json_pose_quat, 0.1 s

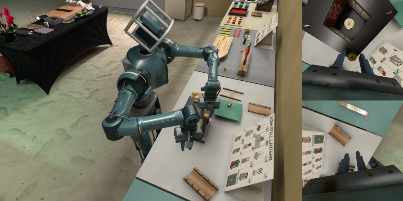R 399 -388 320, -1 1 -100, -86 -51 0, 21. L 432 -65 232, 1 0 -100, 92 39 1, 42. Base. Camera 502 -935 1086, -33 67 -66, 91 41 -4
{"right": {"position": [0.399, -0.388, 0.320], "rotation": [0.002, -0.868, 0.496, 0.005], "gripper": 0.021}, "left": {"position": [0.432, -0.065, 0.232], "rotation": [0.004, 0.553, 0.833, 0.002], "gripper": 0.042}, "base": [0.000, 0.000, 0.000]}

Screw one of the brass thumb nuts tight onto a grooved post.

{"left": {"position": [0.432, -0.065, 0.243]}}
